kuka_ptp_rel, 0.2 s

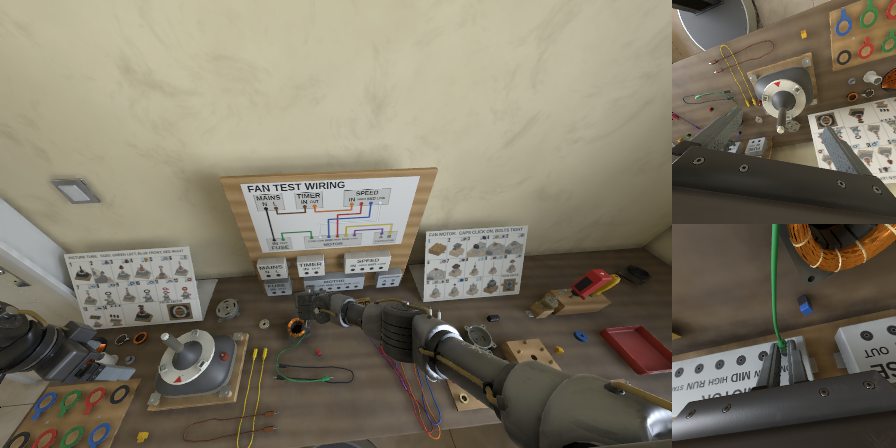R joints 44 -9 -86 41 -6 -50 89, 615 52 65, 63 1 -77, -2 100 0, 11. L joints 111 89 -115 138 -76 -7 109, 325 449 352, 17 -10 -98, 48 88 0, 110. Torso joints 922. Base. Camera 133 -6 865, 74 -6 -67, -7 -100 0

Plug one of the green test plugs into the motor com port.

R: PTP_REL {A1 0.93, A2 -3.00, A3 1.04, A4 -7.50, A5 -0.33, A6 4.34, A7 -1.06}
R: GRIP(0.0)
L: PTP_REL {A1 -0.14, A2 -0.21, A3 -0.12, A4 -0.52, A5 0.25, A6 0.05, A7 -0.33}
SET_base({forward -0.4, left 0.0, turn_left 0.00})
